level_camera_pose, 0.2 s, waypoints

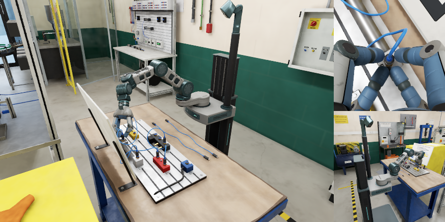R -243 621 992, 2 78 -63, -74 43 51, 18, tips 0 -23 155, 23 0 156, 0 14 152, -14 0 151. Base. Camera 706, 0 43 90, 100 1 0
R439655498502578437426543551018t500500500i500500500m500500500r500500500 B500500500

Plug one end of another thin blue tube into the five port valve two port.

R439655498502578437426543551031t500496501i504500501m500511504r488500505
